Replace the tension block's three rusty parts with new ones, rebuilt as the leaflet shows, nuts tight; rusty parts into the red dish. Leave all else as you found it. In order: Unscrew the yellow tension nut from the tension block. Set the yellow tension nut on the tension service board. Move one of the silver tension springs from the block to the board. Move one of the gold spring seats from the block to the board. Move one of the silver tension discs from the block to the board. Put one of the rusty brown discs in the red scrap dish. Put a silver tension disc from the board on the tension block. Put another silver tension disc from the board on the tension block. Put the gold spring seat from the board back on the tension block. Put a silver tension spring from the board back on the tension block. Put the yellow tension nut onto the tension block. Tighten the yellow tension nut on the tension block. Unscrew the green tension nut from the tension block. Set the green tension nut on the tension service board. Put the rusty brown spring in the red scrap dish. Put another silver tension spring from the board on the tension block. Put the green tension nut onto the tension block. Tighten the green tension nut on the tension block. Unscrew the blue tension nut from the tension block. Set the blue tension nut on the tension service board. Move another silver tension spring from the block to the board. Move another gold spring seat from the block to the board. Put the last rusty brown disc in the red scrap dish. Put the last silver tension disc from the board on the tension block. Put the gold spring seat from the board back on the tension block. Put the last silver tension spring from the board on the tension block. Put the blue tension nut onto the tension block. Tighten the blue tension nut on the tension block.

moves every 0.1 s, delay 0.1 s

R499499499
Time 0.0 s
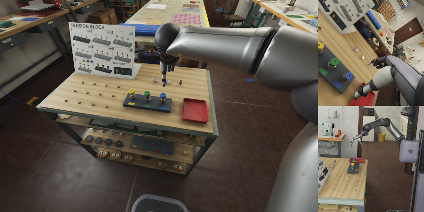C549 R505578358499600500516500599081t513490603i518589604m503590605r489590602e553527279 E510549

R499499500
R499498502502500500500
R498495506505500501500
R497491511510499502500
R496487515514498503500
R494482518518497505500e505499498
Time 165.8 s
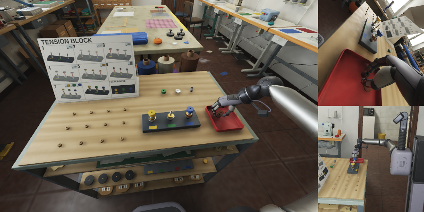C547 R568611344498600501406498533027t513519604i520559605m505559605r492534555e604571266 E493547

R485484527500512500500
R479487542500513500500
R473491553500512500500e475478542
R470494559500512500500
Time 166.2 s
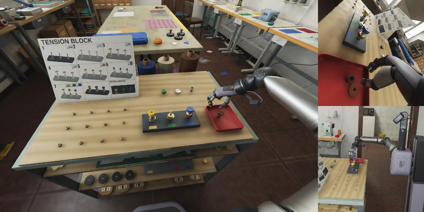C547 R562606356498600500412498547027t513519604i520559605m505559605r492534555e599564275 E493547

R468496561501512500500
R468497561501513500500
R471499556501513500500
R474500550501513500500
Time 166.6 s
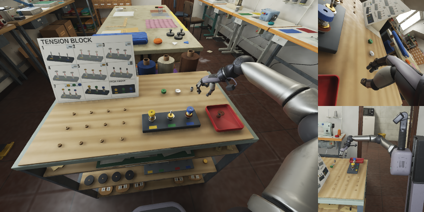C547 R552605376498600500419499559027t513519604i520559605m505559605r492534555e585560292 E493547

R478502541501513500500
R482503532501512500500
R488504522501510500500
R493504513
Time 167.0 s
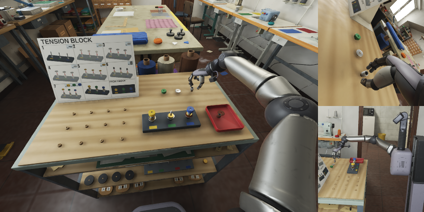C547 R545606388498600501428498570027t513519604i520559605m505559605r492534555e574560300 E493547

R496503506501504500500
R498501502
hold
hold
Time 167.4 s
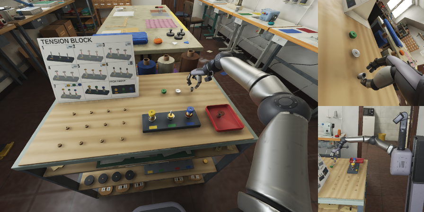C547 R545607390498600501431498572027t513519604i520559605m505559605r492534555e572560301 E493547

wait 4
R500498499
hold
hold
hold
R499504499
R499510498
R499514498
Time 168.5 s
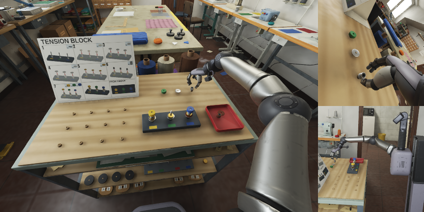C547 R545608390498600502431498572027t513519604i520559605m505559605r492534555e573561301 E493547

R499513499
R499509499
R499505499
R499502499
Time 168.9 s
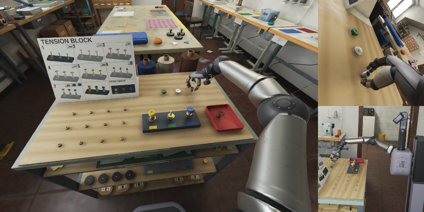C547 R544612390498600501431498572027t513519604i520559605m505559605r492534555e573562301 E493547

hold
hold
Rt500504500i500496500m500495500
Rt500505500i500495500
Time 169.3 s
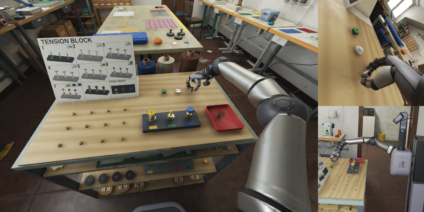C547 R544613390498600501431498572026t513520604i520558605m505559605r492534555e573562301 E493547

Ri500495500m500495500
Rt500504500i500494500m500494500
Rt500504500i500495500m500495500
Rt500504500
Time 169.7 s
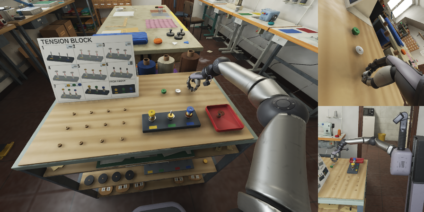C547 R544613390498600501431498572014t513525605i520551606m506552606r492534555e573562301 E493547

Rt500501500i500499500
Rt500505498i500498499m500497498
Rt500509497i499496498m499495497r500500498
Rt501511496i499495498m499495497
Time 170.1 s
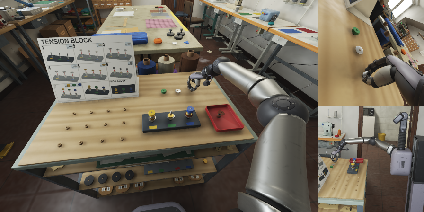C547 R544613390498600501431498572012t513526604i520550605m505551605r492534555e573562301 E493547

Rr500500497
R500498499t500510497m500495498
R500497499r500500498
R500495499r500500498
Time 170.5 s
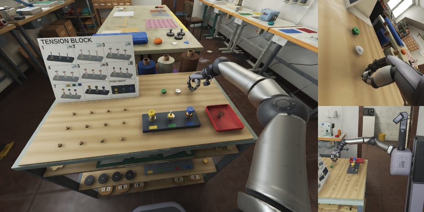C547 R545613390498600501431498572011t513527604i520550605m505551605r492534552e573562301 E493547

R499493499
R499492499i499495499m500494498r500500498
R498490498500499499500
R495486492500497499500r500500498
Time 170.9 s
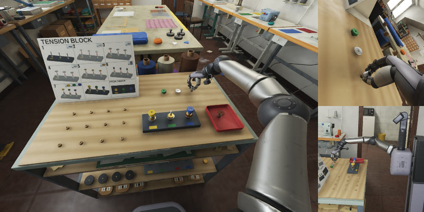C547 R544611390498600502431498572011t513527604i520549605m505551605r492534550e573561301 E493547

R490481483500495500500
R481477470500493500500
R474475458500490500500r500501499e524483476
R468475449500488500500
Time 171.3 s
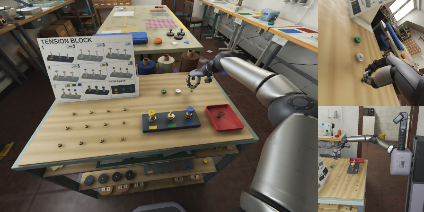C547 R539604382499600502425498567011t513527604i519549605m505550605r492534548e578556296 E493547

R465476444500487500500
R464478442500487500500
R463480441499487500500r500501499
R463483441499487500500
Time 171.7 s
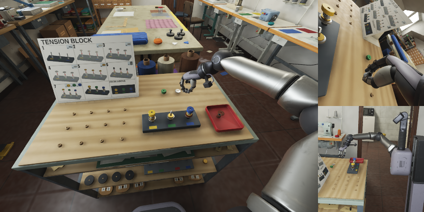C547 R528597363499600502416498555010t513527604i519548605m505551605r492535548e585551287 E493547

R464485441499487500500
R467489445499487500500e510497485
R470492451499487500500e508500489
R475497460499487500500
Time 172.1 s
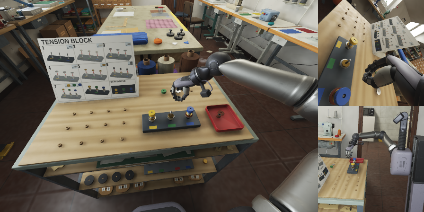C547 R517592344499600501409498541010t513527604i519548605m505551605r492536547e589549281 E493547

R480501469499488500500
R487505480499490500500
R493507489500493500500
R496506496
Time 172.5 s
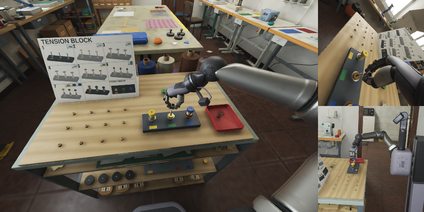C547 R512593336499600501405499530010t513527604i519548605m505551605r492536547e590549281 E493547

R498503499
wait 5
R499500500
hold
hold
R498500498
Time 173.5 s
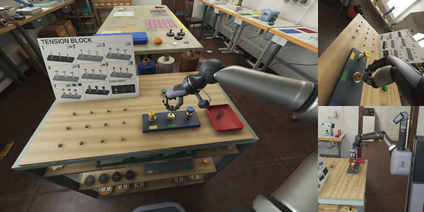C547 R511595336499600501404498529010t513527604i519548605m505551605r492536547e589550281 E493547

R497501497
R497502497
R498503498
R499503499
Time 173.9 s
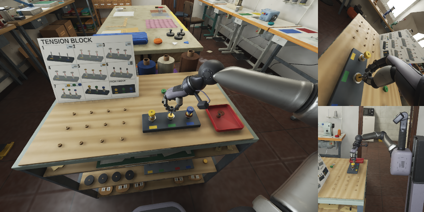C547 R511595335499600501404498529010t513527604i519548605m505551605r492536547e589550281 E493547

R499503500
R499502500
hold
hold
